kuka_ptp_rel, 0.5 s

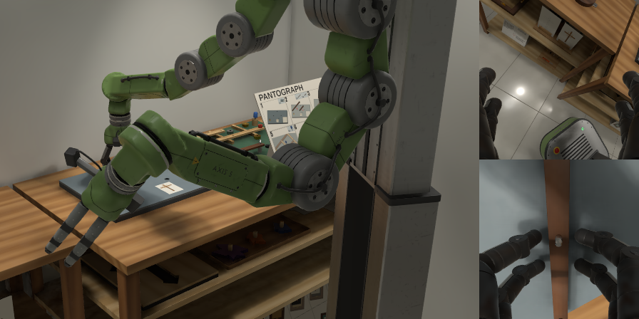R joints 49 31 8 38 27 -91 -11, 413 -588 45, 0 -1 -100, 98 -19 0, 33, tips 18 -25 146, 18 24 146, -18 25 146, -18 -24 146. L joints 22 -12 42 90 87 -127 102, 521 192 292, 41 -55 -73, -52 -80 31, 126, tips 18 74 147, 18 -74 147, -18 -74 147, -18 74 147. Torso joints 816. Base. Camera 507 1206 809, -22 -90 -38, -97 23 2

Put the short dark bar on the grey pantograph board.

R: PTP_REL {A1 0.16, A2 -4.43, A3 5.52, A4 4.56, A5 3.14, A6 -7.42, A7 2.95}
R: GRIP(33.4)
L: PTP_REL {A1 0.04, A2 -0.03, A3 0.01, A4 0.02, A5 0.05, A6 -0.03, A7 -0.01}
